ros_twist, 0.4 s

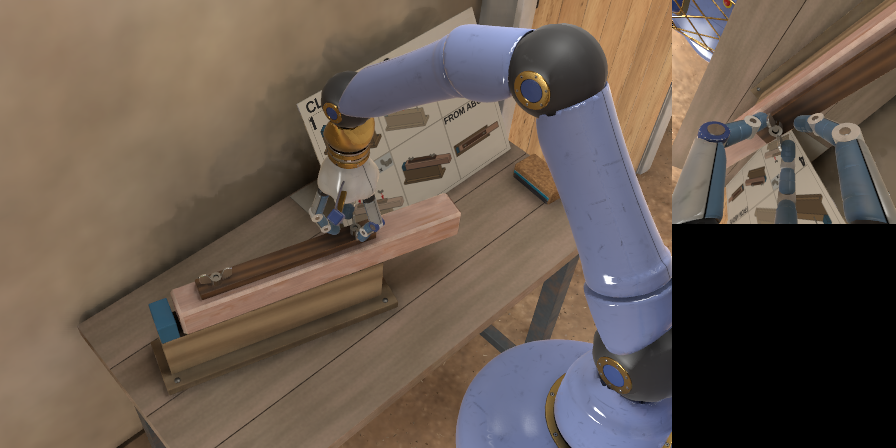R 528 5 202, 0 0 -100, 100 7 0, 32, tips 0 -28 147, 19 11 145, -16 15 145. Base. Camera -43 581 1153, 47 -45 -76, -70 -71 -1

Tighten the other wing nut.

twist: {linear: {x: 0.009, y: -0.007, z: 0.000}, angular: {x: 0.01, y: -0.01, z: -0.91}}
gripper: {position: 0.006}
thumb: {thumb_x: 0.000, thumb_y: 0.007, thumb_z: -0.003}
index: {index_x: -0.008, index_y: -0.005, index_z: -0.002}
middle: {middle_x: 0.008, middle_y: -0.002, middle_z: -0.005}
cmd_vel: {linear: {x: 0.000, y: 0.000}, angular: {z: 0.000}}
